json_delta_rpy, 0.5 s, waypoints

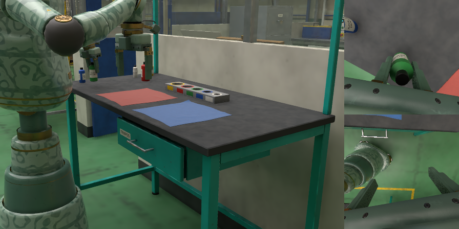R 385 -247 1060, 1 0 -100, 70 -71 1, 110. L 170 586 948, 12 13 -98, 77 -64 1, 39. Base. Camera 390 -1403 1242, 9 96 -26, 100 -10 0

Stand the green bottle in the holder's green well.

{"right": {"position": {"x": -0.1, "y": -0.4, "z": 0.0}}, "left": {"position": {"x": -1.4, "y": 0.2, "z": 107.3}, "rotation": {"roll": 0.0, "pitch": 0.5, "yaw": 0.0}, "grip": 0.32}}
